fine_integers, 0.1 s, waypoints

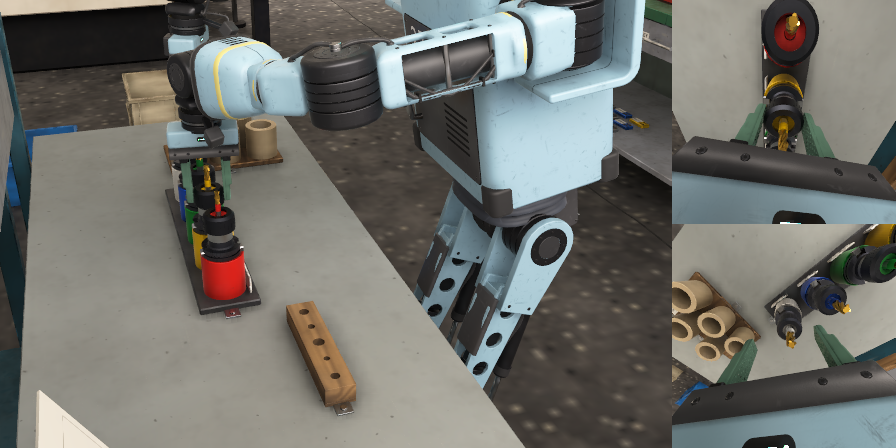R 469 -268 228, 1 0 -100, 41 91 0, 80. L 492 1 147, -1 0 -100, 99 -16 -1, 50. Base. Camera 650 1184 727, -27 -84 -48, -95 31 0
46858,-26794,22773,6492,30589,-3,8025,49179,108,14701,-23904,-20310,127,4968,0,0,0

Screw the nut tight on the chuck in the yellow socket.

37511,-26875,23959,1991,31221,19,8025,49351,-111,14648,-30409,-7800,16,4055,0,43,-1
